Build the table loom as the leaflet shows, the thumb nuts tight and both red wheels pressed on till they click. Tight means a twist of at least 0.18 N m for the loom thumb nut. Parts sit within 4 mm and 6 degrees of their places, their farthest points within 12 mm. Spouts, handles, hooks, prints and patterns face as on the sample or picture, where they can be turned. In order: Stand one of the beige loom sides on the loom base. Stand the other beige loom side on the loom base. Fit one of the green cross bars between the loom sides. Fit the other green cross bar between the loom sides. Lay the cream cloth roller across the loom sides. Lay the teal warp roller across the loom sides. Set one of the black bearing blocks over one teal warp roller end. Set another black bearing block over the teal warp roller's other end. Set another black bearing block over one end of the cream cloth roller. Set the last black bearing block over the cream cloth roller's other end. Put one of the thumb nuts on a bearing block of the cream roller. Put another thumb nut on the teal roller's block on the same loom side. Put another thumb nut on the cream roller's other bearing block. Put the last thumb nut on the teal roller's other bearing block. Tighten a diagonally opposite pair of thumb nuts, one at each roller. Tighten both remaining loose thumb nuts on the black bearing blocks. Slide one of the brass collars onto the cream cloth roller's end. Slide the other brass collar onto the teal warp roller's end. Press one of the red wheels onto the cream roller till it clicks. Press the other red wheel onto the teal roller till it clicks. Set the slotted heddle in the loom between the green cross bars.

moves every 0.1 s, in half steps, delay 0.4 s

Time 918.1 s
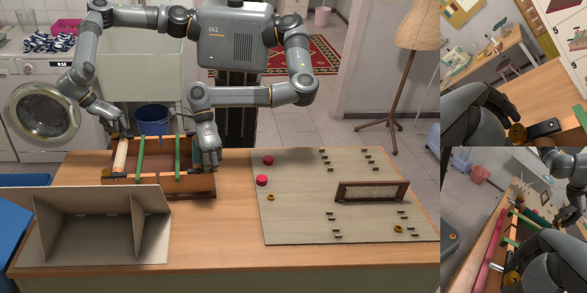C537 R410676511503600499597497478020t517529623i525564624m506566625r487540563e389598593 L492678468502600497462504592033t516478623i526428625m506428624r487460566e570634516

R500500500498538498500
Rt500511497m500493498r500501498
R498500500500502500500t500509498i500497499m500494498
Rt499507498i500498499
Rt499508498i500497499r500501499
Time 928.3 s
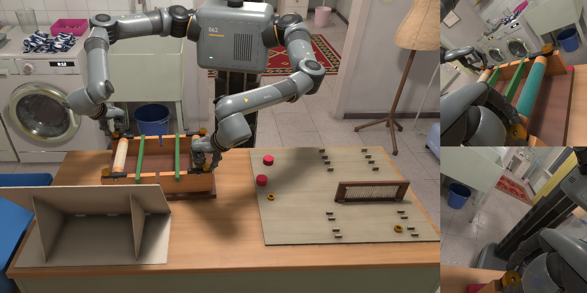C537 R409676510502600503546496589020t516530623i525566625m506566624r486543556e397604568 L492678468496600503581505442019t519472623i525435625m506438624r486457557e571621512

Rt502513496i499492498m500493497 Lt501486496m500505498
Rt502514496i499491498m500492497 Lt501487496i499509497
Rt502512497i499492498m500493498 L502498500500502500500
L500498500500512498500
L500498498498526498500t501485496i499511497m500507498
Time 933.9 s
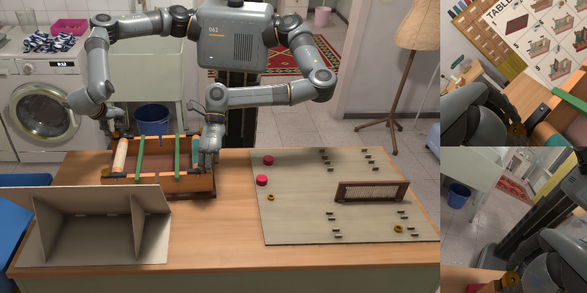C537 R409676510501600503546496589020t517529623i525566624m506565624r486543556e397604568 L492678468500600496516504599017t522469622i525433624m506438623r487459558e585631517

Rt501515496i499492498m500493497
Rt501512497i500493499m500494498 L500500500500500500500
hold
hold
Lt492474489
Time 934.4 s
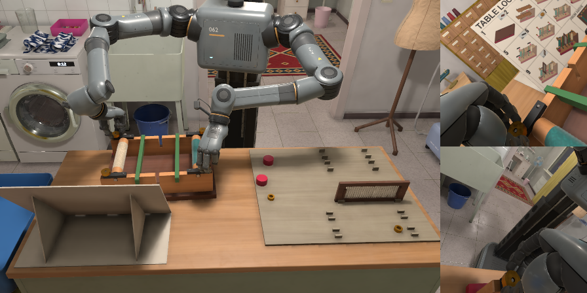C537 R409676510501600503545496589020t517529623i525566624m506565624r486543556e397604568 L492678468499600496530504595017t523469623i525432624m506438623r486458556e589629517

L500500500500500500500
hold
hold
hold
L496500499500488500500t492476490i499517495m500509496
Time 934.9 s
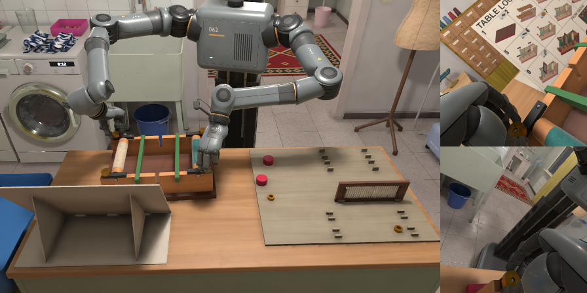C537 R409676510501600503546496589020t517529623i525566625m506566624r486543556e397604568 L492678468499600496529504596017t521469623i525432624m506438624r486457557e589629517

L494500501502470500500t491479492i499515495m500508497
Rt501511497i500494498m500495498 L496498501502460498500t492481493i499514496m500507497
Rt501510497 L496500501500460498500t494483494i499513496
L498500500498476500500t496483494i499512497m500508497
Rt501511497i500493498m500494498 Lt499484495i500511497
Rt501512497i500492498m500493498
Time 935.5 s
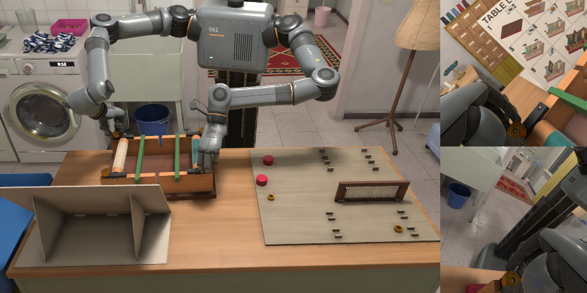C537 R409676510501600503546496589020t517529623i525566625m506566624r486543556e397604568 L492678468499600497516504599018t517469622i525432624m506437624r486457557e585630517

Rt501514496m500493497 Lt500484495
Lt501483495
hold
L504498503t501482495
hold
hold
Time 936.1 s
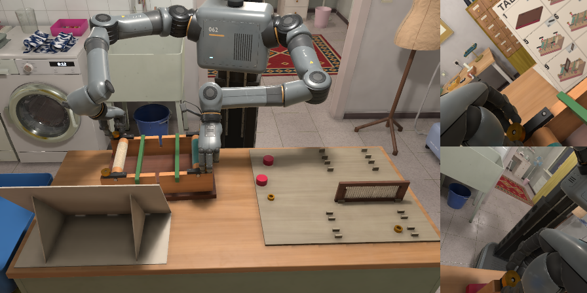C537 R409676510501600503546496589020t517529623i525566625m506566624r486543556e397604568 L491678468500600496497504600019t513470623i525433624m506436624r486457557e580632516

Lt502483494
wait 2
R500498500500510500500
R498498500500522500500
R500498500500538500500t502515496i499491497m500492497 Lt502482494i499512496
R500498502500550500500t503517495i499490497m500490497
R502498502500556500500t503519494i499488497m500489496
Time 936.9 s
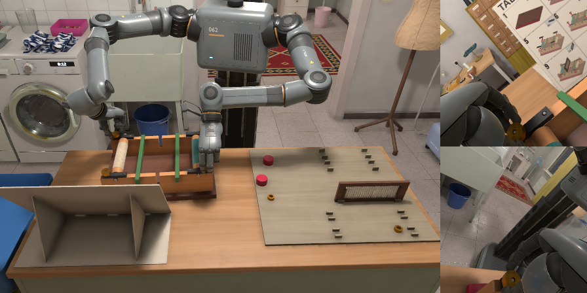C537 R409676510501600503546496588020t516529623i525566625m506566624r486543556e397604568 L492678469500600496497504600019t514470623i525433624m506436624r486457557e580632516

R502498502500558500500t503520494 Lt503481494
R502498502498560500500e483482542
R502498502498560500500t502518494i499489496m500491496
R502498502500558500500t502515496i499491497m500492497
R502498502500558500500t502513497i500492498m500493498 Lt503482495
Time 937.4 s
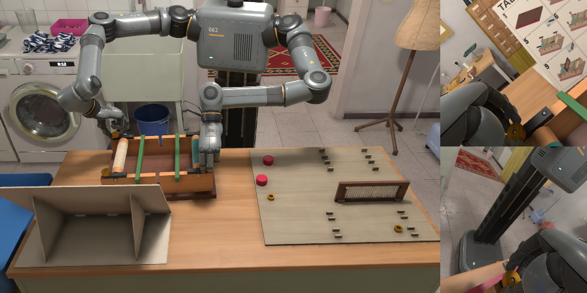C537 R409676510503600503579496562020t516530623i525566625m506565624r486543556e394604573 L492678469500600496497504600019t515470623i525433624m506436624r486457557e580632516

R504498503498558500500 Lt503481494
R504498503498558500500t502515496
R502500500500558500500t502514496m500494498
R504500501500556500500t501513497i500493498m500495498
R504498501498556500500t501512497i500494498
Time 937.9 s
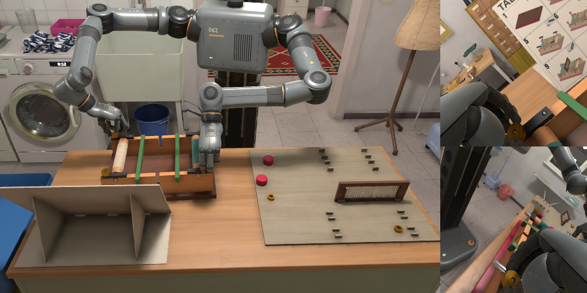C537 R409676511504600501599496510020t517529623i525566625m506565624r486543556e390600585 L492678469500600496497504600019t515470623i525433624m506436624r486457557e580632516

R504498501498558500500
R504498501500558500500t501512497m500496498
R504498501500558500500t502513496m500495497
R502500500500558500500t502516495i500493498m500494497
R502500500498554500500t503518494i499491497m500492497 Lt504481494
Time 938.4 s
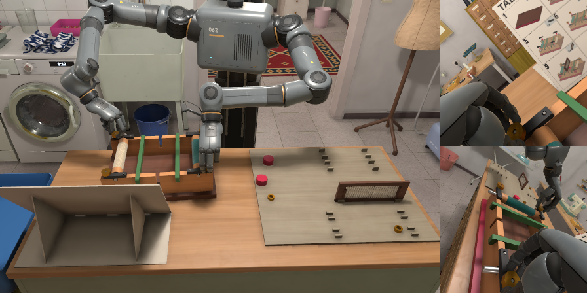C537 R410676511503600498590496456020t516528624i525565624m506565624r486543556e388595599 L492678469500600496497504600019t515470623i525433624m506436624r486457557e580632516

R502500500498534500500t503520494i499489497m500491497
Rt503521493m500490496 Lt504487496i499509497m500505498
Rt502518495i499490498m500492497
Rt502516496i500492498
Rt501511497i500494498m500495498 Lt503486496i499510498
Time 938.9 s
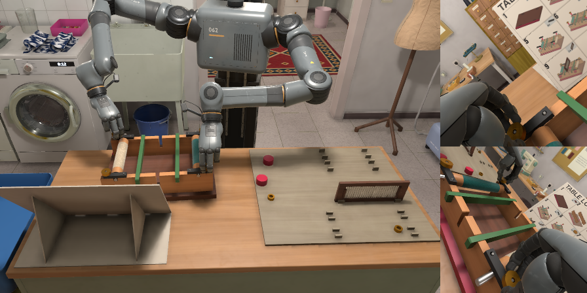C537 R410676511502600496556495417020t516529623i525565624m506565624r486543556e389590611 L492678469500600496497504600019t516470623i525433624m506436624r486457557e580632516

R500500498500498500500t501504499i500498499m500498499 Lt503482494i499512497m500507497
R502500498500496500500t500500499i500501500m500501500 Lt503478493i499514496m500509497
R502496498500490500500t500499500i500502500m500502500 Lt504476491i499515495m500510496
R502494498500480500500t500499500i500502500m500502500 Lt504477492
R500494500500454500500t500499500i500503500m500503500e497504467 Lt504478492m500509496
R498496500500428500500t500496500i500504500m500505500r500499502 Lt504479493i499514496
